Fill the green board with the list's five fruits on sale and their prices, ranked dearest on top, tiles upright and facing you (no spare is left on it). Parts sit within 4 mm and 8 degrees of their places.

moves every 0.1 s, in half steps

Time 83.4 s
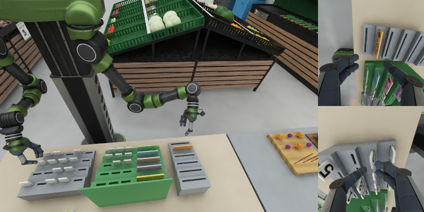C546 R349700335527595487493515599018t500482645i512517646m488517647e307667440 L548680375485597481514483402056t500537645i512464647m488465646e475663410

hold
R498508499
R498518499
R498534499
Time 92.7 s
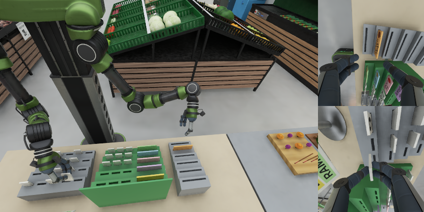C546 R404685311527595488493515599002t500490644i512509647m488509646e333673389 L548680375485597481514483402056t500537645i512464647m488465646e475663410

R625450513509498502500
R630454514510498500500
R630462514510498500500
R631468515510496500500
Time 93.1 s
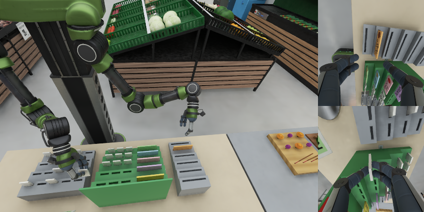C546 R423679312526596492492510599002t500490645i512509646m488509646e349667380 L548680375485597481514483402056t500537645i512464647m488465646e475663410

R634476515510496500500
R634484515510496500500
R634490515508498499500
R632492514508498499500
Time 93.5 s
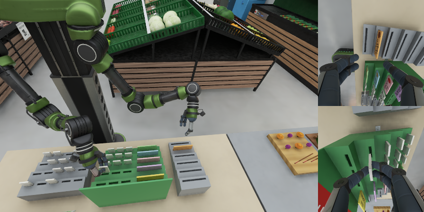C546 R448675315525597499490503599002t500490645i512509646m488509646e365658374 L548680375485597481514483402056t500537645i512464647m488465646e475663410

R620496514
R604500511
R572510509
R543516507
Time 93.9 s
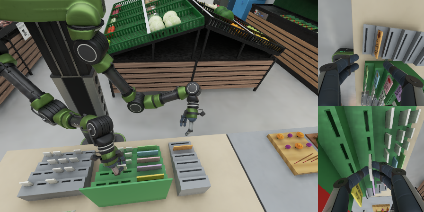C546 R466675317525597502489501599002t500490645i512509646m488509646e378647372 L548680375485597481514483402056t500537645i512464647m488465646e475663410

R517518504
R505514504
hold
hold
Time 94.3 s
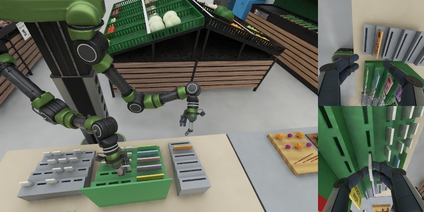C546 R470678317525597502489501599002t500490645i512509646m488509646e379647372 L548680375485597481514483402056t500537645i512464647m488465646e475663410

R499500502
hold
hold
hold
R496504502
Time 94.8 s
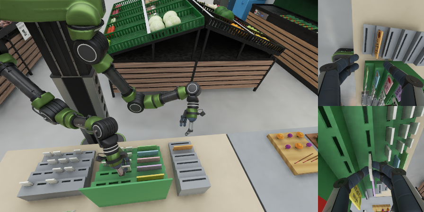C546 R470679317526597502489501599002t500490645i512509646m488509646e379647372 L548680375485597481514483402056t500537645i512464647m488465646e475663410

R495510503498500499500
R495520503
R498524503
R499526502502500501500
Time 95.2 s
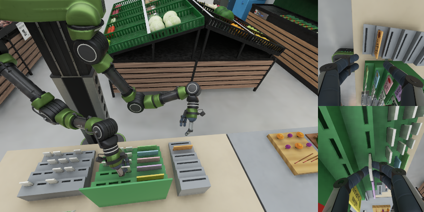C546 R470681317526597501489502599002t500490645i512509646m488509646e378648373 L548680375485597481514483402056t500537645i512464647m488465646e475663410

R497524500
R497516500503500500500
hold
hold
